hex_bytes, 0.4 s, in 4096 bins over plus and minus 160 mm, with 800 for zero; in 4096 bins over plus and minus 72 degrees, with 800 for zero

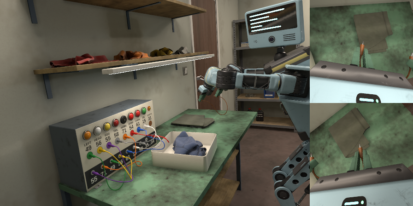R 435 326 1626, -33 81 48, 83 1 56, 11. L 293 328 1536, -33 81 49, 83 0 55, 10. Base. Camera 560, -2 20 98, 99 10 0

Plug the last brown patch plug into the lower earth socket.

805807803800800800FFF800800800800800800FFFC3FB7292B
